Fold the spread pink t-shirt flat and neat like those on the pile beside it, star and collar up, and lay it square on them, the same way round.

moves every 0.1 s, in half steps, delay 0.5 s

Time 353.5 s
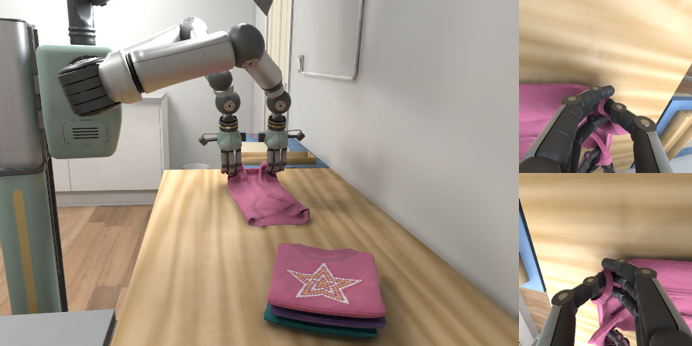C515 R515585580496597526523526406001t500494642i523504644m500513647r477507644e492490494 L480585571502596528477474594001t500505644i523503644m500487648r477501644e445475604

R504484479504500500500 L504486479506502499500
R504484479504500500500 L504486479
R502486478504500500500 L502484478504502498500
R502486478504502500500 L502484478506502499500
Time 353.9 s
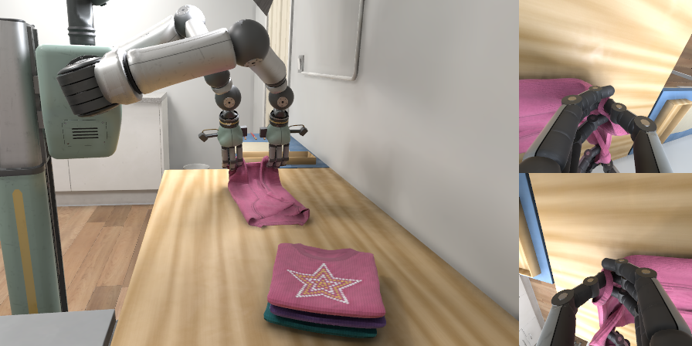C515 R517579575496594534523534409001t500494642i523504644m500513647r477507644e494489482 L481579566502593535477466591001t500505644i523503644m500487648r477501644e444469591

R502484478506502499500 L502486478506500499500
R503486481 L502488482504500498500
L499492490
R498498499
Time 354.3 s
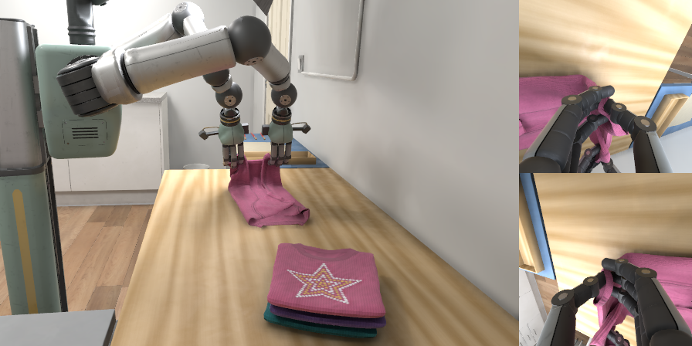C515 R518576570495593537523537410001t500494642i523504644m500513647r477507644e495488475 L483576562503592539478463590001t500505644i523503644m500487648r477501644e444468585

hold
hold
R497498501
hold
